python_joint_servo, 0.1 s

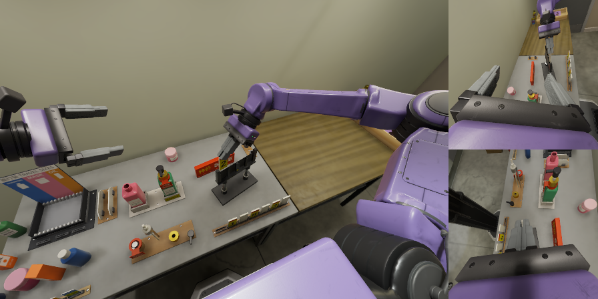R joints 124 61 52 110 124 73 -97, 446 -156 1116, -15 65 -75, 97 23 0, 4. L joints 127 70 69 120 126 44 -73, 486 106 1280, 33 -84 -44, -90 -14 -41, 94. Torso joints 844. Base. Camera 122 -29 1556, 60 -24 -76, -37 -93 0
right.servo_j([2.172, 1.064, 0.903, 1.912, 2.158, 1.282, -1.691])
right.gripper.move(0.004)
left.servo_j([2.210, 1.227, 1.213, 2.093, 2.207, 0.764, -1.267])
left.gripper.move(0.094)
torso.move(0.844)
base.move(0.000, 0.000, 0.000)

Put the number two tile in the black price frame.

right.servo_j([2.158, 1.067, 0.897, 1.917, 2.155, 1.266, -1.695])
right.gripper.move(0.000)
